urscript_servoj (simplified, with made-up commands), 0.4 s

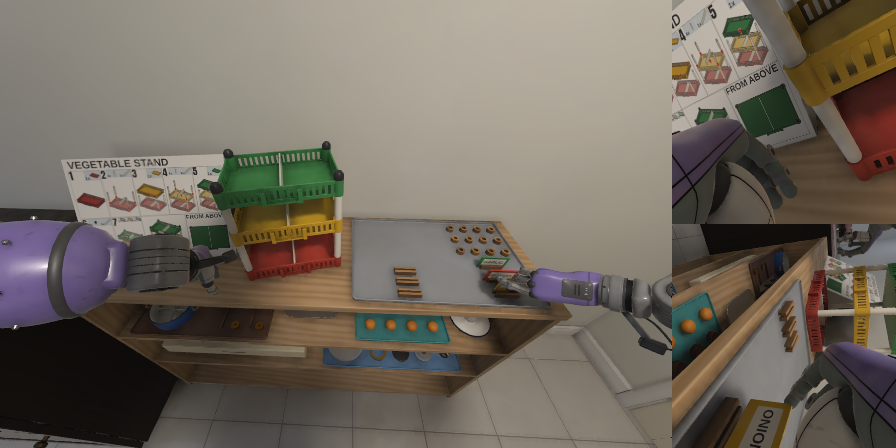R joints 27 55 -12 79 109 -60 -132, 503 -360 75, 74 10 -67, -13 99 0, 48, tips 15 3 124, 15 88 125, 6 44 64, -10 42 57. L joints 101 83 -117 136 31 -79 107, 350 345 97, 0 0 -100, -77 -64 0, 26, tips 15 -26 124, 23 -68 125, 6 -67 126, -10 -40 66. Torso joints 517. Base. Head 11 42. Camera 112 15 540, 73 14 -67, 19 -98 0
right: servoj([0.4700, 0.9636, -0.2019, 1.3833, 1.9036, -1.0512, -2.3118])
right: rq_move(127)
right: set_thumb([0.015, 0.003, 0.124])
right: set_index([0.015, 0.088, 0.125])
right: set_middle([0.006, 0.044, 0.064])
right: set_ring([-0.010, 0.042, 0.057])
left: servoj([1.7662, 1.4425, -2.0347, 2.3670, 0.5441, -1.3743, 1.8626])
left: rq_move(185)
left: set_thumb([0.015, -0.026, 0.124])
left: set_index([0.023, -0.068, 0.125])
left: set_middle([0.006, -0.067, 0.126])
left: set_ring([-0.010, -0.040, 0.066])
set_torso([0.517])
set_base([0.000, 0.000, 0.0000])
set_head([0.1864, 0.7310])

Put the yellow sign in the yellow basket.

right: servoj([0.4031, 0.9870, -0.1938, 1.6324, 1.8485, -0.9466, -2.1386])
right: rq_move(166)
right: set_thumb([0.016, 0.017, 0.124])
right: set_index([0.016, 0.074, 0.125])
right: set_middle([0.006, 0.045, 0.063])
right: set_ring([-0.011, 0.042, 0.056])
left: set_ring([-0.009, -0.040, 0.066])
